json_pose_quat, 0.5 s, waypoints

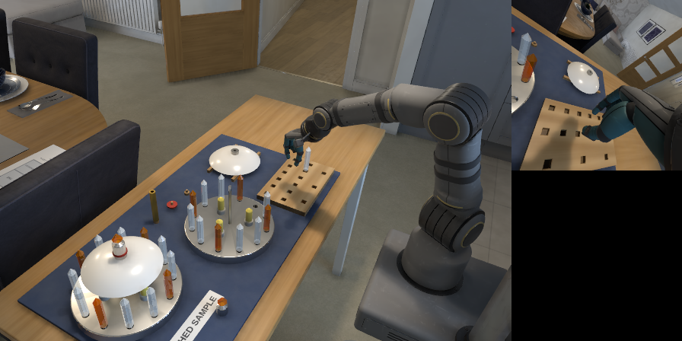R 477 -124 964, 0 0 -100, 85 -52 0, 15, tips 12 20 105, 13 59 106, 5 36 62. Base. Camera 143 774 1607, 36 -72 -59, -88 -47 4
{"arm": {"position": [0.477, -0.124, 0.964], "rotation": [0.001, 0.873, 0.488, 0.002], "gripper": 0.015, "thumb": [0.012, 0.020, 0.105], "index": [0.013, 0.059, 0.106], "middle": [0.005, 0.036, 0.062]}, "base": [0.000, 0.000, 0.000]}

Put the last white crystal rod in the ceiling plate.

{"arm": {"position": [0.474, -0.234, 0.952], "rotation": [0.000, 0.950, 0.311, 0.001], "thumb": [0.013, 0.020, 0.105], "index": [0.013, 0.058, 0.106], "middle": [0.005, 0.036, 0.061]}}
